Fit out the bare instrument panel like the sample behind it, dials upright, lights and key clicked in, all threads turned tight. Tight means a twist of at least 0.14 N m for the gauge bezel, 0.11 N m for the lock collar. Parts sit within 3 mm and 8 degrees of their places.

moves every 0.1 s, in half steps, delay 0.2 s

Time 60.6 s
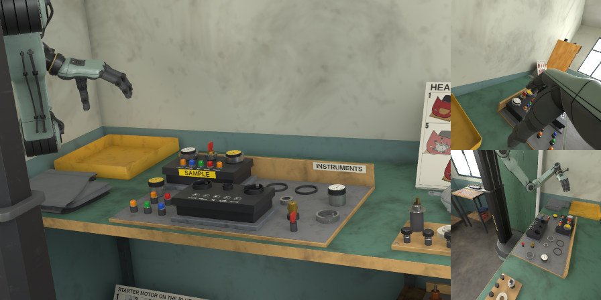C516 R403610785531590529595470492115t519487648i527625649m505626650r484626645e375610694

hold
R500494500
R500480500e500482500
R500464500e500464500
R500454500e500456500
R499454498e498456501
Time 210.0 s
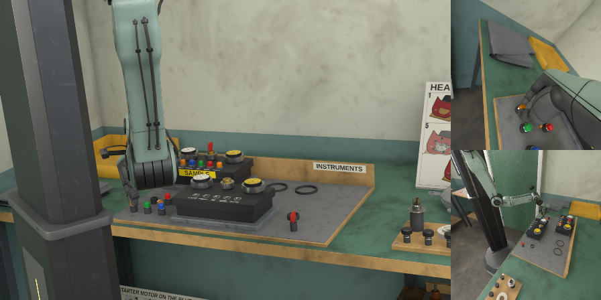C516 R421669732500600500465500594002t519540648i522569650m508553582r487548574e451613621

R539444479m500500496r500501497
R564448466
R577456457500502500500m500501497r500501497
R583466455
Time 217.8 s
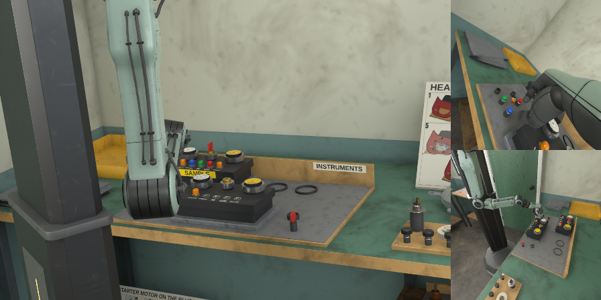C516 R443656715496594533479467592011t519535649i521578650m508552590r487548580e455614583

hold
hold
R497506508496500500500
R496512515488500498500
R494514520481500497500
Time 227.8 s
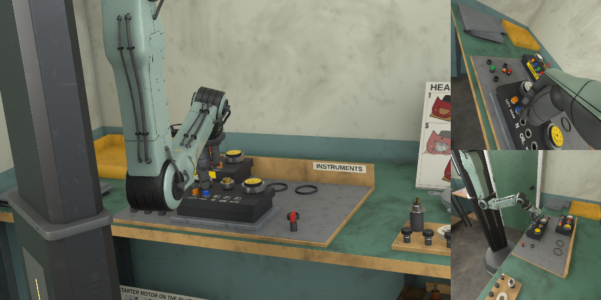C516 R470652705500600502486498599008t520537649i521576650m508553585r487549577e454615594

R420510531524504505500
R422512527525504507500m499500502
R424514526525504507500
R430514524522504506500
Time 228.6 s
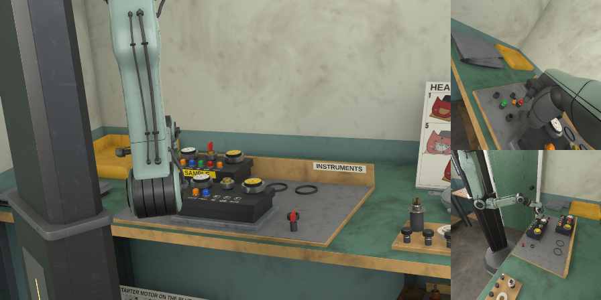C516 R437656718495595531493468595011t520535649i520578650m508552589r487549580e456615587

R488502503503500501500
R494502501
hold
hold
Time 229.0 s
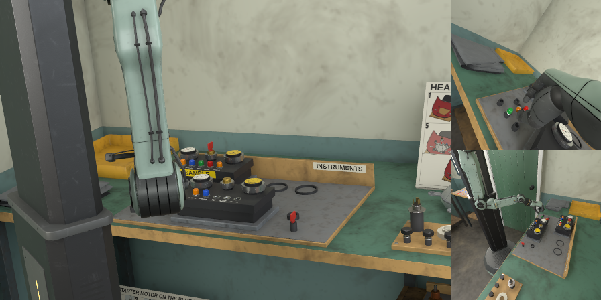C516 R433656720494594533493466594011t520535649i520578650m508552589r487549580e456615587

hold
hold
R499506507495500498500
R496510515488500498500
R492514521481500497500
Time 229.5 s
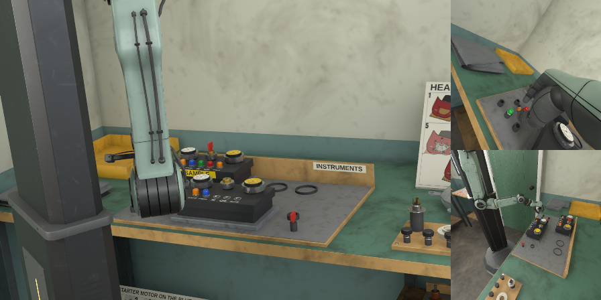C516 R433657721494595531493469595011t520535649i520578650m508552589r487549580e456615589

R491516524476500495500
R491518524473500494500
R491520524472500495500
R494528520474500496500
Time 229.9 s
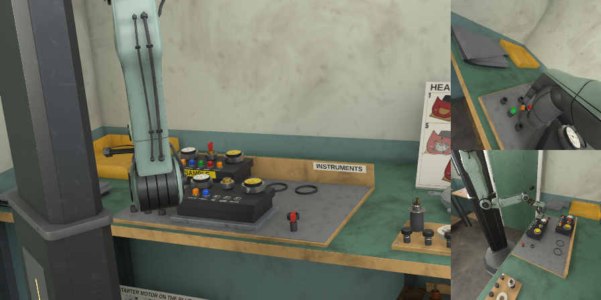C516 R432661724497599516492484598011t520535649i520578650m508552589r487549580e454615601

R494536516479500496500
R497536508488500497500
R499530503t500501500i500499500
R501520497t500505500i501495500
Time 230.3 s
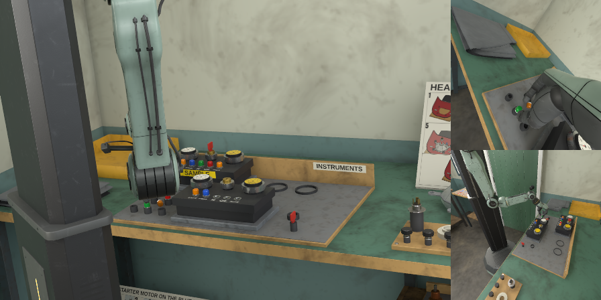C516 R431669727500600499492501600011t520535649i520578650m508552589r487549580e452614613

R501510497
Rt500504500i501495500
R500502500t499504500i500495500
Rt499504500i500495500
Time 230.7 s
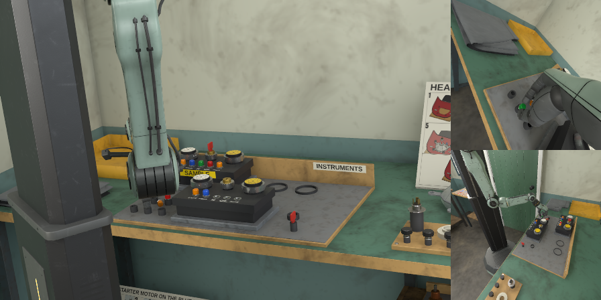C516 R431671727500600500492500600004t520539649i522573650m508552589r487549580e452614612

Rt500503499i500497499
Rt501507497i501493497m500500497r500500497
R500502500t502511496i502490496m501500496r500500496
R501500502
R501492502i501490497m500500496r500500497
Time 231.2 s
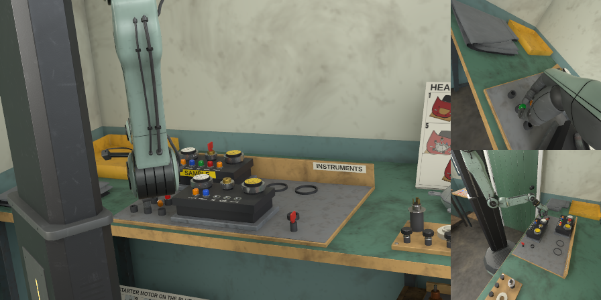C516 R431672727500600500492500600002t520541648i521571650m508553587r487549577e452614612

R500480500i501490497m500500496r500500497
R508460494t500510497m500500496r500500497
R520446487m500500496r500500497
R546438476m500500496r500501497
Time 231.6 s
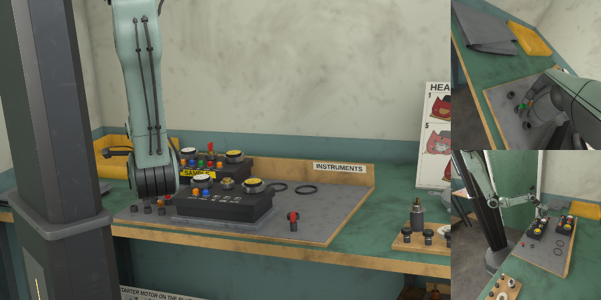C516 R431667727500600500492500600001t520541648i521571650m508553582r487549573e453614612

R569440463
R583448455m500500497r500501497
R588456453
R592464451m500501498r500501498
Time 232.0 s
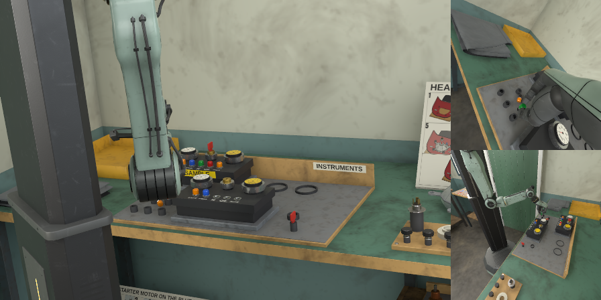C516 R442655721500600501492499600002t520541648i521571650m508553578r487550570e455615605

R594470450
R594478450
R594490450r500501499
R582510458
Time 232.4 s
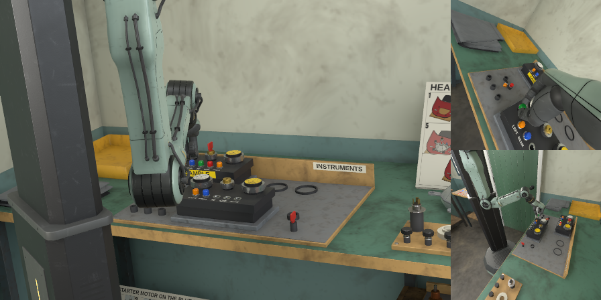C516 R463647710500600501492499600002t520541648i521571650m508554576r487551568e455615598

R562526467
R534530483
R513526494
R504518498
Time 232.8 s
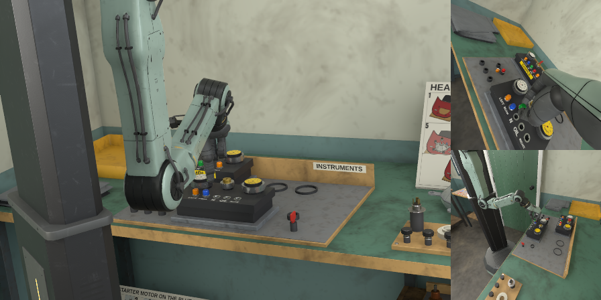C516 R479650701499600501492499600002t520541648i521571650m508554576r487552567e454615595

R500510500
hold
hold
hold
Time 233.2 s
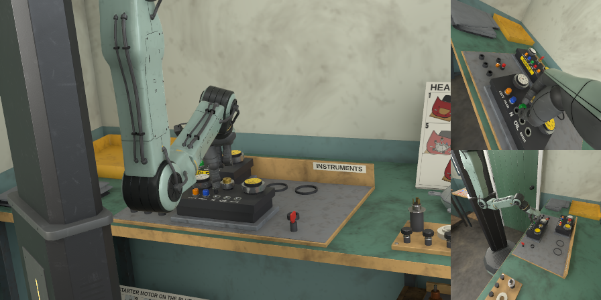C516 R479653701500600500492500600002t520541648i521571650m508554576r487552567e453615594

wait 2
R499504498t501514496i502486495
R499510498t501515496i502485495
R500514500
R500518500
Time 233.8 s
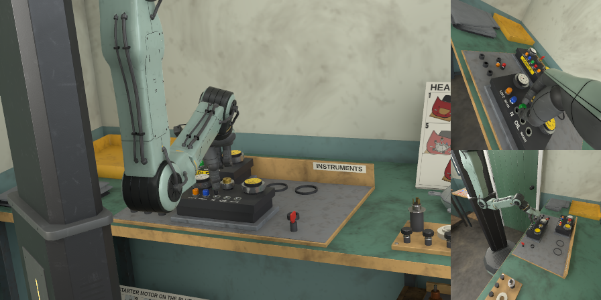C516 R479654701500600500492500600002t520542648i521571650m508554576r487552567e453615594

R500518500
R500516500
R500514500
R499512498t501511497i502488496
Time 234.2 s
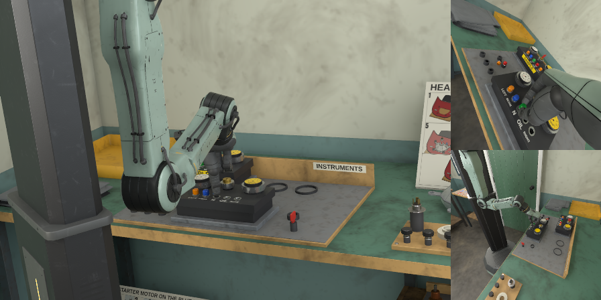C516 R479657701500600500492500600001t520542648i521571650m508554576r487552567e453615594

R499508498t500504499i500496499
R500504500t500499500i500501500
R500502500
Rt500499500i500501500
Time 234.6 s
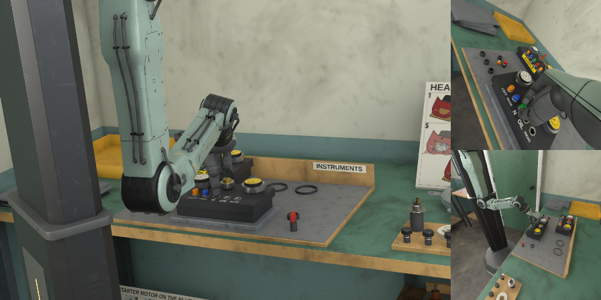C516 R479657701500600500492500600003t519540648i521572650m508554576r487552567e453615593

Ri500501500
Rt500497500i499503500
hold
hold
R501488502t500502500i500498500m500499514r500497513
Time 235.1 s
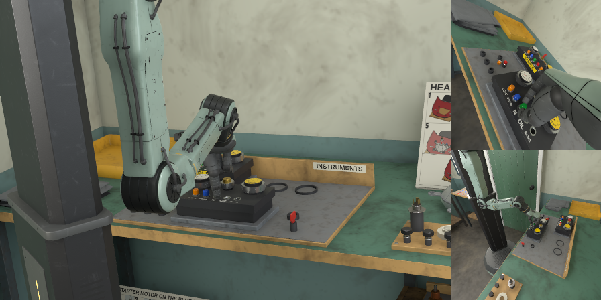C516 R479658701500600500492500600007t519538648i521575650m508554576r487552567e453615593

R500476500t500505500i500495500
R500476500r500498510
R500484500t500504500i501495500
R500490500t500504500i501495500
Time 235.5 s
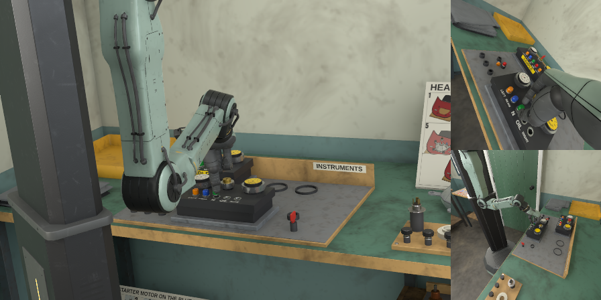C516 R479654701500600500492500600001t519542649i521571650m508553590r487548580e453615594

R500494500t500504500i501495500
Rt500504500i500495500
R500502500t500504500i500495500
R500506500t500504500
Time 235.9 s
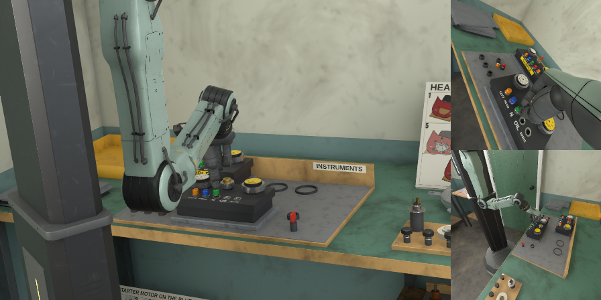C516 R479653701500600500492500600000t519546649i522565651m508553590r487548580e453615594

R500510500t500501500
R500512500t500505498i501493498m500500498r500500499
R500514500t501510497i502488496m500499496r500500496
R499518498t501514496i502485495
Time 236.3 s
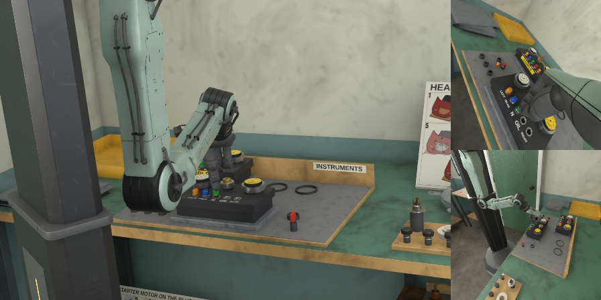C516 R479654701500600500492500600000t519547649i522563651m508553590r487548580e453615594

R500524496m500500496r500500496
R500528496m500500496r500500497
R499526498t501508497i501492497m500500496r500500497
R498530496t501508498i501494498m500500496r500501497
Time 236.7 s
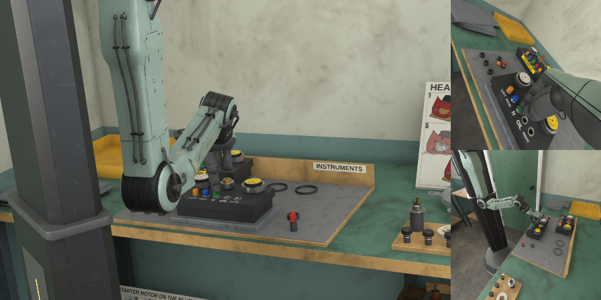C516 R479656701500600501492499600000t519548649i522562650m508552583r487548574e453615594

R498532496t502512496i502489496
Rt502515495i502487495m500501497r500501497
Rm500501497r500501497
hold
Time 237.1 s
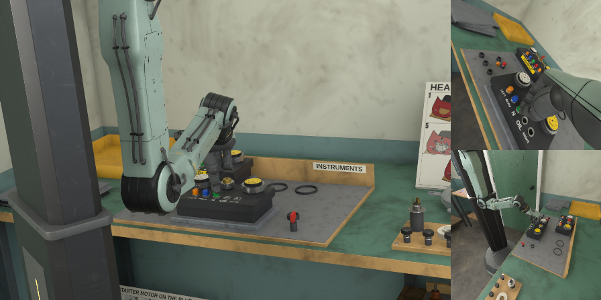C516 R479656701500600502492498600000t519548649i522562650m508553580r487549571e453615594

Rm500501497r500501498
R498530496t502514496
R499514498t501507497i501494497m500500502r500500501
R500498500t501495499i499506500m500500507r500499506
